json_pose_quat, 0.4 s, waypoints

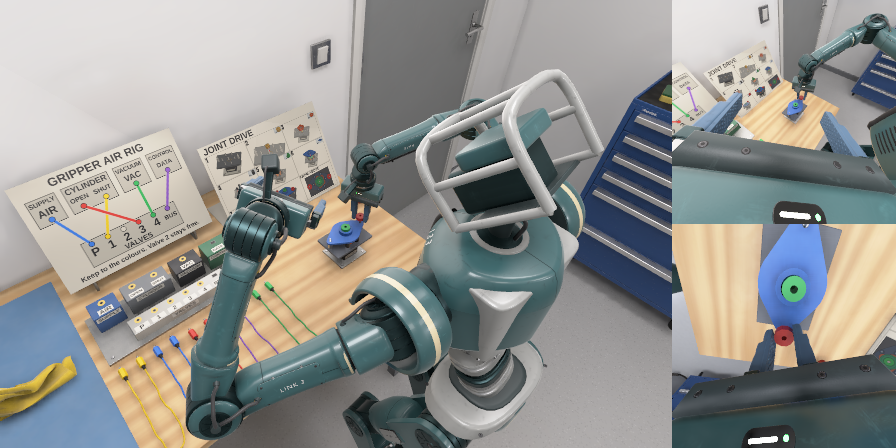R 461 -91 920, 0 0 -100, 90 43 0, 25. L 317 238 1285, 57 -70 -43, -81 -54 -21, 110. Base. Camera -188 565 1818, 53 -46 -71, -64 -77 2
{"right": {"position": [0.461, -0.091, 0.920], "rotation": [0.000, 0.535, 0.845, -0.002], "gripper": 0.025}, "left": {"position": [0.317, 0.238, 1.285], "rotation": [0.170, 0.719, -0.447, 0.504], "gripper": 0.110}, "base": [0.000, 0.000, 0.000]}

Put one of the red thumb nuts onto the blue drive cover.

{"right": {"position": [0.461, -0.091, 0.910], "rotation": [0.001, 0.535, 0.845, -0.002], "gripper": 0.000}}
